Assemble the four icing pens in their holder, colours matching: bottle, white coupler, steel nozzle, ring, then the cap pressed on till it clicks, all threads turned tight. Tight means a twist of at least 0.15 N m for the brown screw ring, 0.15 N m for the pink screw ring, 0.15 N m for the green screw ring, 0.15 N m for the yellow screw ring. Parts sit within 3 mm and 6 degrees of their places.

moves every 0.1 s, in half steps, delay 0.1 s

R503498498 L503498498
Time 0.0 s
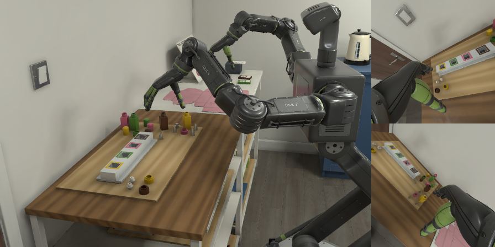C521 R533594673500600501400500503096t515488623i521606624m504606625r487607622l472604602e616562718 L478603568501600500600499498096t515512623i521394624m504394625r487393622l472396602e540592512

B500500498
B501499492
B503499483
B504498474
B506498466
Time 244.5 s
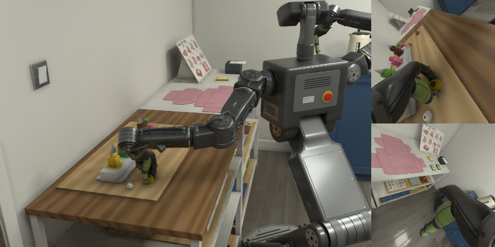C521 R653594733501600501466500594096t515488623i521606624m504606625r487607622l472604602e726562673 L461666555500600500473500404027t515474624i524433625m506432625r490460564l479461558e523615538

L499472503m500510497r500500497e501476494
L494450506l500500498
L483434511r500500497l500500498
L471428515
L456426520r500499497l500499498
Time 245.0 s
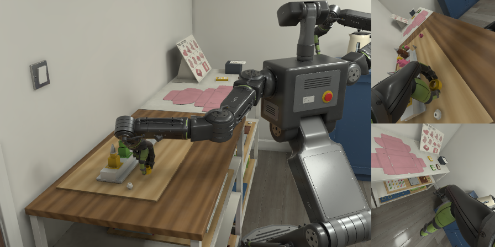C521 R653594733501600501466500594096t515488623i521606624m504606625r487607622l472604602e726562673 L458655556500600500473500404026t515474624i524433625m506432625r490460560l479460554e521609537

L443426526
L432426531
L430432533500494500500i498511497r500499498l500499498
L439444531500478500500
L455462523498460501500
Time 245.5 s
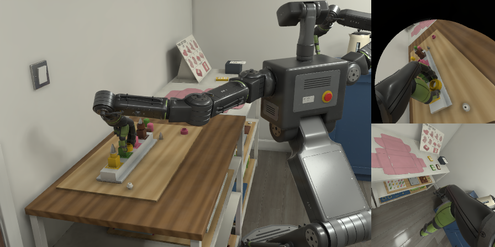C521 R653594733501600501466500594096t515488623i521606624m504606625r487607622l472604602e726562673 L442636563501600501476501403026t515474624i524433625m506432625r490458557l478458552e505599548

L475476512498448501500r499499499
L489486505498442501500
L495492503500440500500
L494492506500436500500
L493492507500422500500
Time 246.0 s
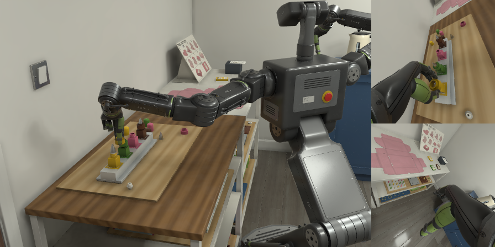C521 R653594733501600501466500594096t515488623i521606624m504606625r487607622l472604602e726563673 L436632565501600500527500404026t515474624i524433625m506432625r490458556l478458551e509598544

L493492507500412500500
L494492506501410502500
L494492506501410502500e548474475
L493492507500412500500
L491492508500414500500
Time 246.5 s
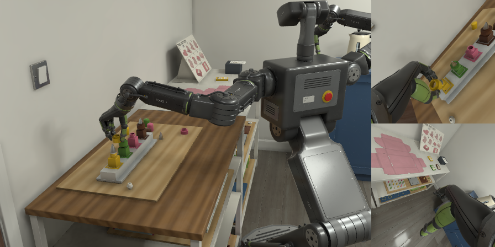C521 R653594733501600501466500594096t515488623i521606624m504606625r487607622l472604602e726562673 L434630566500600500588500452026t515474624i524433625m506432625r490458556l478458551e524595535

L493494507500414500500
L494494506503412501500
L493492507503414501500e474454522
L490490507500416500500e460464530
L490490507500414500500
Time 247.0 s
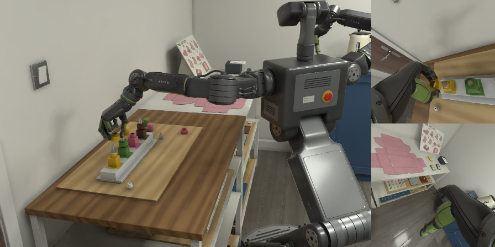C521 R653594733501600501466500594096t515488623i521606624m504606625r487607622l472604602e726562673 L432629568500600500596500529026t515474624i524433625m506432625r490458556l478458551e523580537

L492492506500416500500
L492494506500416500500
L490494507500416500500e436486555
L492500506500416500500
L496506505499420498500
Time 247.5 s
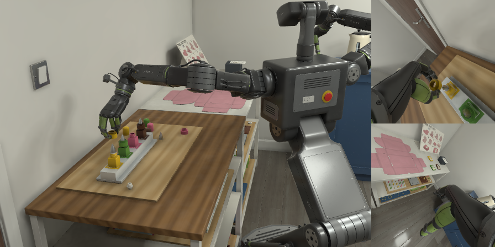C521 R653594733501600501466500594096t515488623i521606624m504606625r487607622l472604602e726562673 L429627569500600500547500588026t515474624i524433625m506432625r490458556l478458551e508574549

L498510504499434498500
L499512503500452500500e469508533
L501510502500472500500e484494523
L503506501500488500500t503480494r500499500e493492512
L504504502500496500500
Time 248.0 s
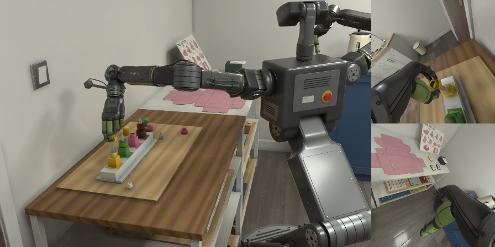C521 R653594733501600501466500594096t515488623i521606624m504606625r487607622l472604602e726562673 L428630569500600500503500600026t515474624i524433625m506432625r490458556l478458551e497576560

L501504502
hold
L499500503
hold
L502498503
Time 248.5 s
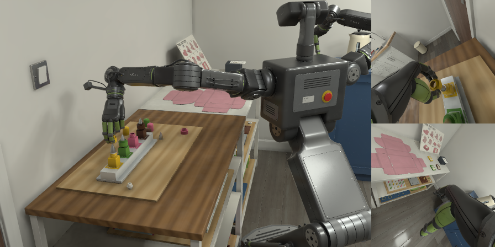C521 R653594733501600501466500594096t515488623i521606624m504606625r487607622l472604602e726562673 L428631569500600500502500600026t516474624i524433625m506432625r490457556l478458551e497575561

hold
hold
L501504502498500501500
L501510504496500501500
L501516504
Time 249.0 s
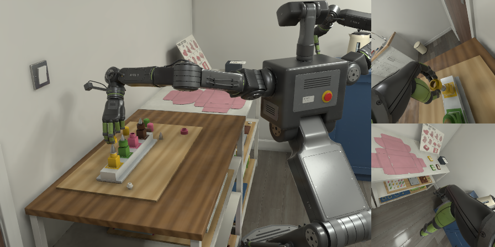C521 R653594733501600501466500594096t515488623i521606624m504606625r487607622l472604602e726562673 L428632569500600499502501600026t516474624i524433625m506432625r490457556l478458551e497576561

L501518502
L501522502
L502526503
L502524503
L501520502
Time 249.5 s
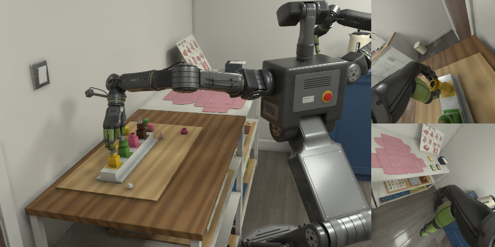C521 R653594733501600501466500594096t515488623i521606624m504606625r487607622l472604602e726562673 L428639569500600498502502600026t516474624i524433625m506432625r490457556l478458551e496577561

L501516502
L502510503
L502506503
hold
hold
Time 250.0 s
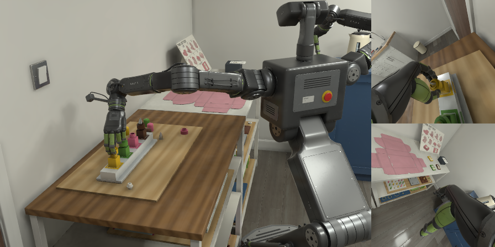C521 R653594733501600501466500594096t515488623i521606624m504606625r487607622l472604602e726562673 L428642569500600498502502600026t516474624i524433625m506433625r490457556l478458551e495578562

L501500502500508500500
L501500502500518500500
L501498502500538500500
L499498503500560500500
L501498502501584502500
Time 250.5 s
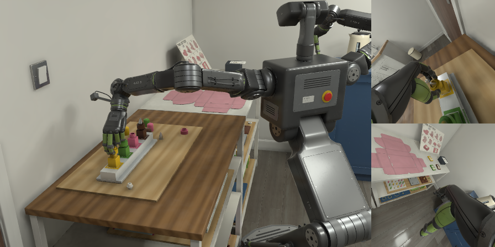C521 R653594733501600501466500594096t515488623i521606624m504606625r487607622l472604602e726562673 L428642569500600498522502597026t517474624i524433625m506433625r490457556l478458551e498576559

L501498502501604502500t500480494i498512497
L501500502500612500500
L502500503500612500500
L502500503501598502500
L501500502501580502500
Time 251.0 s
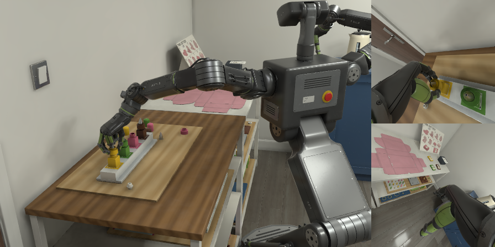C521 R653594733501600501466500594096t515488623i521606624m504606625r487607622l472604602e726562673 L429643569499600499592501538026t516474624i524433625m506433625r490457556l478458551e515571546

L499500503500572500500
L499500503500570500500
L500500500500568500500
L500500500500566500500
L501500502500570500500
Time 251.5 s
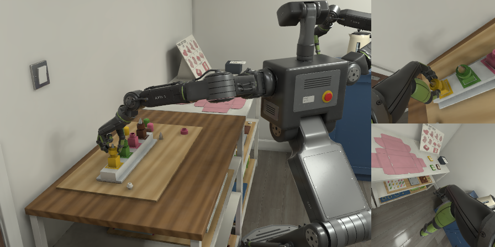C521 R653594733501600501466500594096t515488623i521606624m504606625r487607622l472604602e726562673 L428643569499600501596502473026t516474624i524433625m506433625r490457556l478458551e522579538

L501500502500578500500
L501500502498584501500
L501500502498594501500
L500500500498604501500
L499500503498600501500
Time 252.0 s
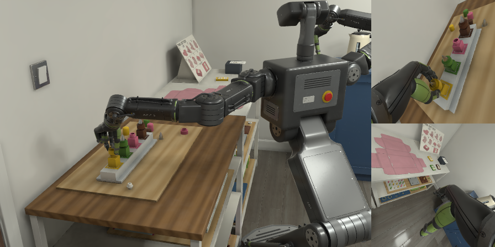C521 R653594733500600501466500594096t515488623i521606624m504606625r487607622l472604602e726562673 L429643569499600502550502413026t516474624i524433625m506433625r490457556l478458551e514598540

L499500503497586499500
L501498502499558498500
L502498503499526498500
hold
hold
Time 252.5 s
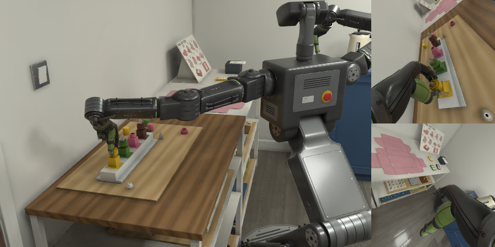C521 R653594733501600501466500594096t515488623i521606624m504606625r487607622l472604602e726562673 L428643569500600503498503400026t515474624i524433625m506433625r490457556l478458551e496598557

hold
Lt501481495i498511497
L501500502498498501500t501491498i499505499m500504499
L501498502500492500500t500501500i500499500m500499500
L501498502500476500500t500502500i500497500m500498500e529496468
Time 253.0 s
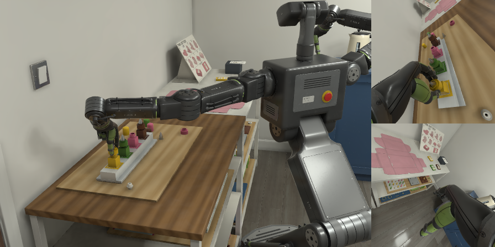C521 R653594733501600501466500594096t515488623i521606624m504606625r487607622l472604602e726562673 L428643569500600502499502400027t515475624i524433625m506433625r490457556l478458551e496598556

L501500502500458500500t500504500i500495500m500496500
L503498501500432500500t500507500i500491500m500492500r500502502l500501502
L502498503500408500500r500503504l500501503
L502496503500402500500t500503500i499496500r500502507l501502506
L502496503500404500500l500501504
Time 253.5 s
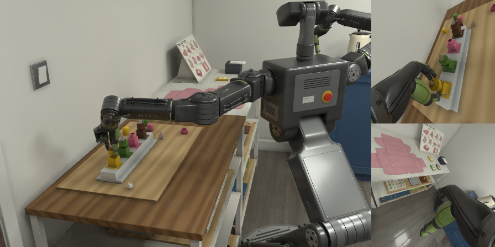C521 R653594733501600501466500594096t515488623i521606624m504606625r487607622l472604602e726562673 L428644569500600501555501416044t515483624i524423625m506424625r490459559l478459553e511597543

L501498504500412500500r500501503l500500503e550426478
L499498506501424502500r500500502l500500502
L499496503500430500500r500500502
L499496503500434500500r500500502
L499498503500434500500r500500502l501500501
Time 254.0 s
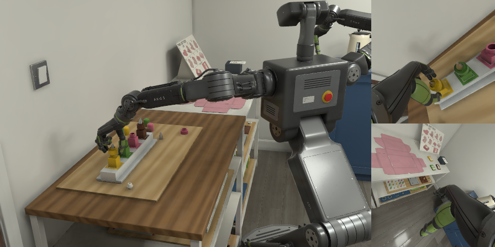C521 R653594733501600501466500594096t515488623i521606624m504606625r487607622l472604602e726562673 L428643569499600500597500475044t515482624i523423625m506423625r490460564l478460558e521578539

L499498503502436499500e478428546
L499498503502434499500e477458537
L500498500500424500500l500501501
L499498503500414500500
L498498501500406500500
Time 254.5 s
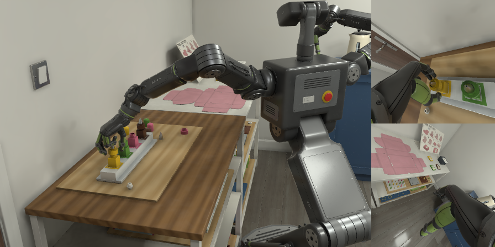C521 R653594733501600501466500594096t515488623i521606624m504606625r487607622l472604602e726562673 L428643569500600500592500538044t515482624i523423625m506423625r490460566l479461559e515561550

L498498501500398500500
L498498501500394500500
L501498502500392500500
L502500503502390499500
L501500502502392499500
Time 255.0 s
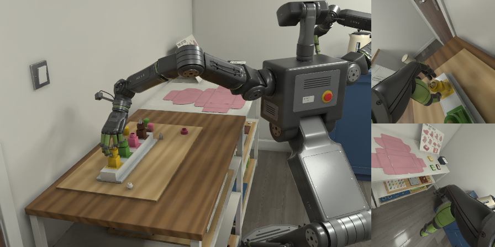C521 R653594733501600501466500594096t515488623i521606624m504606625r487607622l472604602e726562673 L428643569499600500521500598044t515482624i523423625m506423625r490460566l478461560e500563564

L501498502501404497500
L504498502499418498500
L504498502499444498500
L503498501500476500500
hold
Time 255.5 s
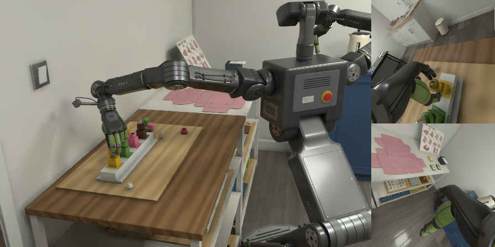C521 R653594733501600501466500594096t515488623i521606624m504606625r487607622l472604602e726563673 L428643569501600500451500587044t515482624i523423625m506423625r490460566l478461560e488577574

hold
Lt500499500i500501500m500501500
L499498503500504500500t500488500i500512500m500511500
L499498503500506500500
L501496502500508500500t500490500i500511500m500511500
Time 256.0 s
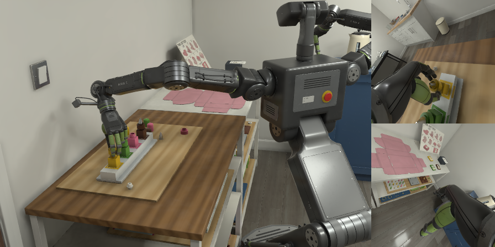C521 R653594733501600501466500594096t515488623i521606624m504606625r487607622l472604602e726562673 L428643569500600500453500588032t515477624i524430626m506429625r490460566l478461560e488578574

L501496502500512500500t500497499i500499499m500499499
L501496502500522500500t501488496i499502498m500502497r500500497l501499498
L501496502498536501500t502480493i499506497m500505496
L501496502499564503500t501483495i499508498m500508497r500500497l501500497
L501496502501592502500t501483495i499512497m500511497r500500497l501500498
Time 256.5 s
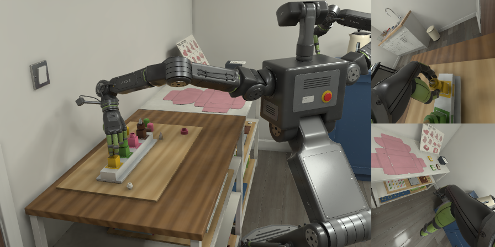C521 R653594733501600501466500594096t515488623i521606624m504606625r487607622l472604602e726563673 L428643569500600500474500597027t516473623i524431625m506430624r490460564l479460558e490574572

L503496501500606500500r500500497l500500498
L503496501500608500500r500500497l500500498
L501498502501606502500t501482495i498510498m500509497r500500497l500500498
L501498504501606502500
L501498504500608500500r500499497l500499498
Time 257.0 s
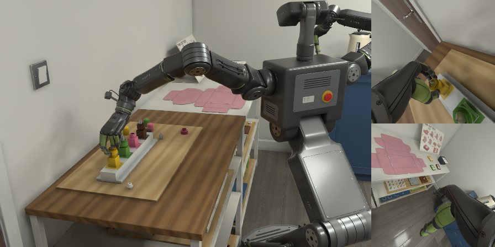C521 R653594733501600501466500594096t515488623i521606624m504606625r487607622l472604602e726562673 L428643569500600500566500575027t516474624i524432625m506431625r490460560l479460554e505561560

L502498503500604500500
L501496502501588502500e541512460
L499496503501572502500r500499499l500499498
L498496504501564502500
L501496504501564502500
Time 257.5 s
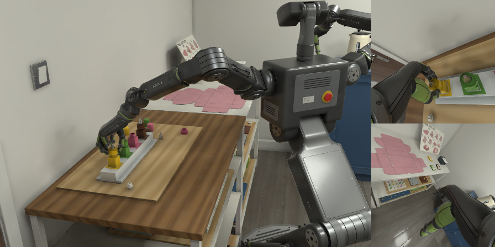C521 R653594733501600501466500594096t515488623i521606624m504606625r487607622l472604602e726562673 L428643569500600500600500503027t516474624i523432625m506431625r490459557l478459552e517563548

L501498502500564500500t500481495r499499499
L501498502498566501500
L501498504498572501500
L501496504498580501500
L499496503498588501500
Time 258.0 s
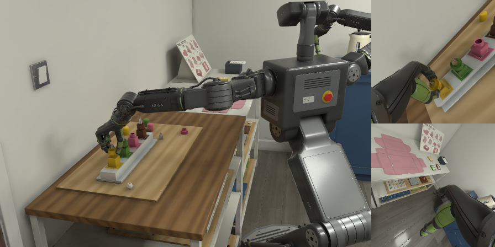C521 R653594733500600501466500594096t515488623i521606624m504606625r487607622l472604602e726562673 L428644569500600501583500444027t515474624i523432625m506431625r490458556l478459551e520585538

L501498502498596501500
L502498503498602501500
L502498503500594500500
L502498503500578500500
Re500500500 L502496503497546499500e451488552
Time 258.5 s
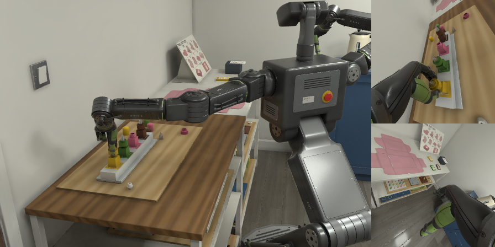C521 R653594733501600501466500594096t515488623i521606624m504606625r487607622l472604602e726562673 L428644569500600501512501401027t515474624i523432625m506431625r490458556l478459551e503598549

L502496503497518499500
hold
L503498501
hold
hold
